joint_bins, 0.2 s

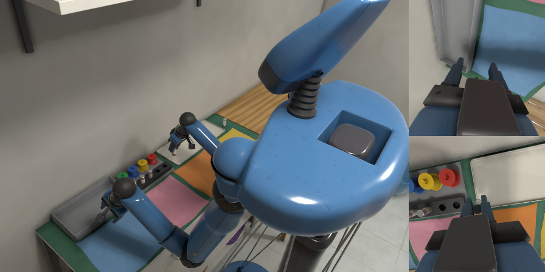R joints -6 25 96 -3 -98 5, 638 -167 96, 37 -1 -93, 0 -100 1, 21. L joints 16 10 124 7 -108 -102, 522 312 134, 45 0 -89, -89 0 -45, 60. Torso joints 587. Base. Camera -190 759 1113, 46 -66 -60, -79 -61 7

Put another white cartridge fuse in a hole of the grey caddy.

114 130 124 123 129 141 42 128 128 128 128 128 128 163 128 128 128 128
